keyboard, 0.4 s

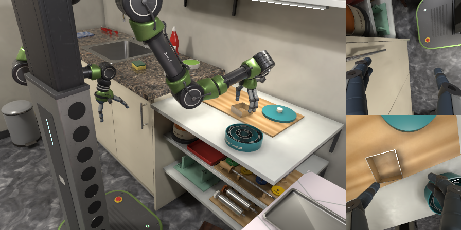R 346 577 1112, 0 100 -1, 36 -1 -93, 102, tips 0 -60 145, 12 59 147, -12 59 147. L -297 700 1225, 31 94 17, -82 35 -45, 126, tips 0 75 145, 12 -74 147, -12 -74 147. Base. Camera 1526, 1 50 86, 100 -2 0

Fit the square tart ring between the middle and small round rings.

R> d5 f15 w28 q4
